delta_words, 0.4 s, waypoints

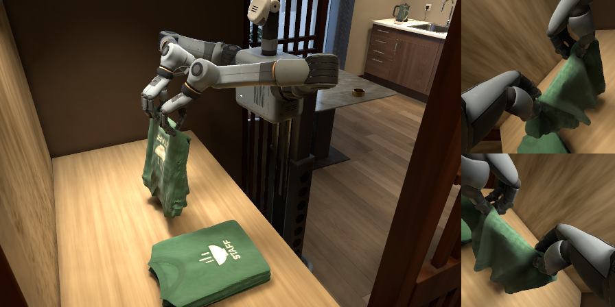R -270 526 1193, 1 100 0, -72 1 -69, 2, tips 15 41 122, 25 59 124, 6 60 125, -13 53 121. L -189 523 1066, 0 100 1, 98 -1 18, 2, tips 20 -42 122, 25 -61 125, 6 -59 124, -13 -54 121. Base. Camera 935, 0 50 86, 100 1 0

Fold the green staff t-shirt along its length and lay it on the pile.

R right 8 up 5 away 5 tipaway 0 close 2t505526487i498482492m500488495r500500500 L right 8 up 4 away 5 tipaway 0 close 2t501475487i498520492m500509496r500500500 B400500497
